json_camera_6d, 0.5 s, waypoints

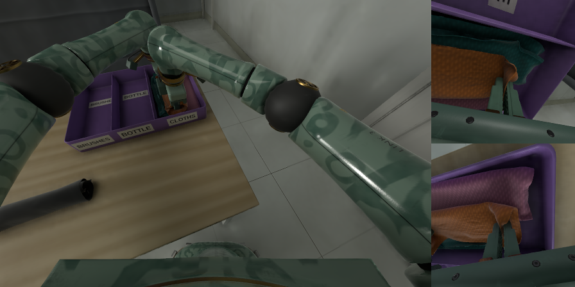R -139 -138 516, -17 37 92, 33 89 -30, 5. L -198 -276 606, 2 19 98, -37 -91 18, 4. Base. Head 0 57. Camera 401, 0 -54 -84
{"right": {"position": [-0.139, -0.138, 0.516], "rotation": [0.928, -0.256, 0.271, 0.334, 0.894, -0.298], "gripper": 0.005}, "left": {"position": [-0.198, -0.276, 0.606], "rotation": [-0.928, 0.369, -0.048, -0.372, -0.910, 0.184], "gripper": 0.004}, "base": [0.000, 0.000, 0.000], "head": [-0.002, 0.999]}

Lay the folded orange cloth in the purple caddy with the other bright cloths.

{"right": {"position": [-0.135, -0.126, 0.515], "rotation": [0.930, -0.259, 0.261, 0.339, 0.878, -0.337], "gripper": 0.016}, "left": {"position": [-0.203, -0.284, 0.615], "rotation": [-0.928, 0.372, -0.026, -0.372, -0.919, 0.130], "gripper": 0.020}, "base": [0.000, 0.000, 0.000], "head": [-0.005, 0.998]}
